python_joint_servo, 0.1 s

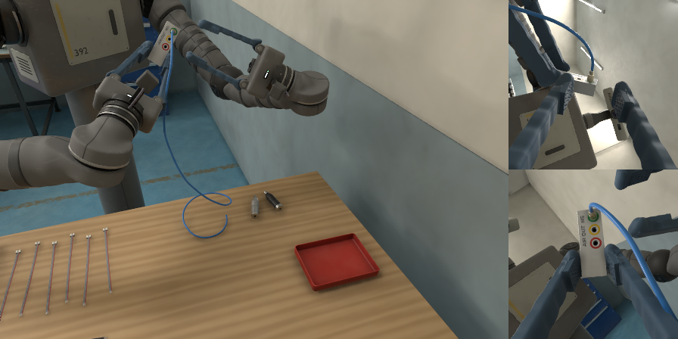R joints 62 46 -65 93 -29 89 -83, 444 -73 1187, -44 85 29, 68 53 -51, 27. L joints 53 0 -19 59 -87 134 150, 499 -9 1211, -66 -61 44, 17 45 88, 46. Camera 989 -478 1397, -49 65 -59, 79 61 1
right.servo_j([1.077, 0.804, -1.131, 1.629, -0.509, 1.552, -1.454])
right.gripper.move(0.027)
left.servo_j([0.926, 0.002, -0.339, 1.026, -1.525, 2.336, 2.617])
left.gripper.move(0.046)

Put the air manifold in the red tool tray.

right.servo_j([1.213, 0.942, -1.186, 1.643, -0.597, 1.425, -1.293])
right.gripper.move(0.000)
left.servo_j([0.948, 0.022, -0.363, 0.977, -1.531, 2.381, 2.558])
left.gripper.move(0.050)
